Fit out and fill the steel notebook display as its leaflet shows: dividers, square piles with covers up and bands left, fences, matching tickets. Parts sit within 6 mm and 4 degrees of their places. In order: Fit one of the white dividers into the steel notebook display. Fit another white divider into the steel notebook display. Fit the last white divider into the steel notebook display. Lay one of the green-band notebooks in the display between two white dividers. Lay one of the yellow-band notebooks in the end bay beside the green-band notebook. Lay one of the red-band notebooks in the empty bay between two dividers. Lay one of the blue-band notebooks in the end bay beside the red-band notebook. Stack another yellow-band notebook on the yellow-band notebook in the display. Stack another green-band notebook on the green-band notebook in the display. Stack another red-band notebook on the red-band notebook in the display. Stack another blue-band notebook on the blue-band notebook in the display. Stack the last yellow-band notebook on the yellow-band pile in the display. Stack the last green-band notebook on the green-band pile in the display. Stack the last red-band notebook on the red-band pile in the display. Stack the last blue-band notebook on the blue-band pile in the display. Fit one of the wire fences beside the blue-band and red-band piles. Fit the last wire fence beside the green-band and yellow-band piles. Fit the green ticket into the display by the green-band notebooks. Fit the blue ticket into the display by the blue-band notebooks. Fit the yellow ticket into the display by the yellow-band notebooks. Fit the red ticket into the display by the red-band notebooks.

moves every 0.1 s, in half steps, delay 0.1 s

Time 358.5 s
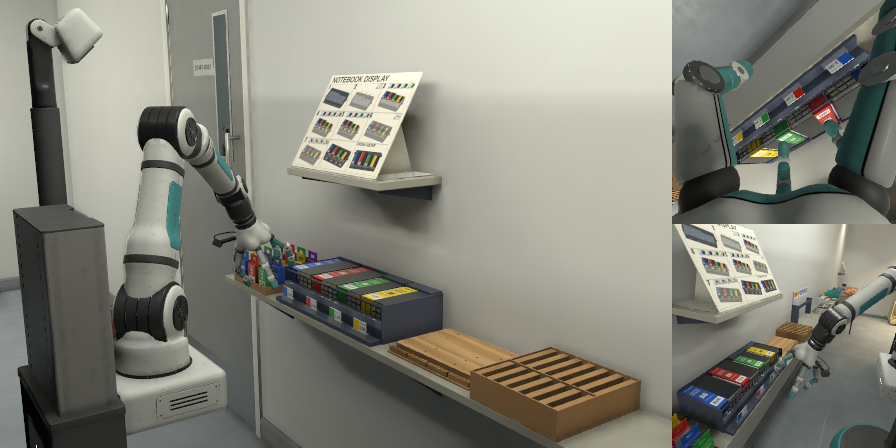C511 R452616715531589533578457546114t500435646i613464629m538553647r462552647l388463629e417517603

done
